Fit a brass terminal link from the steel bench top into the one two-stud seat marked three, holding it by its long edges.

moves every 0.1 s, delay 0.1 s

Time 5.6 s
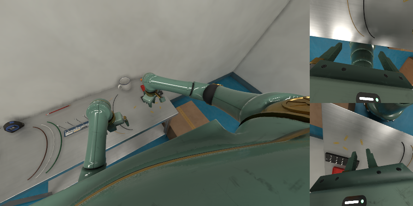C558 R492650340500600500448500415028e560590316 L446645297501600500592500539110e442615229

R500523500e501519505 L500524499e496522500
R500522499e501519505 L500522499e499522500
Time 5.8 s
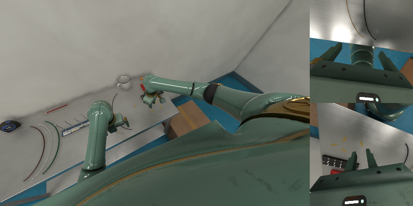C558 R492652339500600500448500415028e561590316 L446646296500600499592500539110e442615228

R500520499e501519505 L500520500e500522501
R500520500e501519506 L500520500e497522502
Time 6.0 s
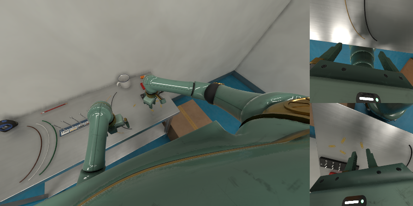C558 R493652338500600500448500415028e562589316 L446646295500600499592500539110e442615227

R500520500e501518507 L500520500e496522501
R500517500e502517508 L500517500e503522502
